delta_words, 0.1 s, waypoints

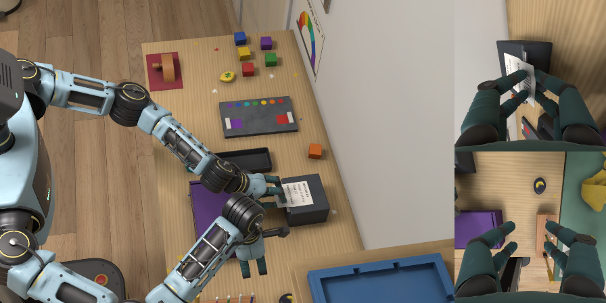R 89 1284 638, 14 99 2, 15 0 -99, 43, tips 18 -29 131, 19 30 131, -19 30 131, -19 -29 131. L 172 1412 894, 75 64 14, -63 77 -12, 5, tips 19 9 131, 19 -13 131, -19 -10 131, -19 11 131. Base. Camera 1492, 2 80 59, 100 -2 0

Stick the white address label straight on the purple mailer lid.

R right 0 tipaway 0 close 1t500500500i500500500m500500500 L right 0 close 5t500496500i500504500m500504500r500495500 B500499500
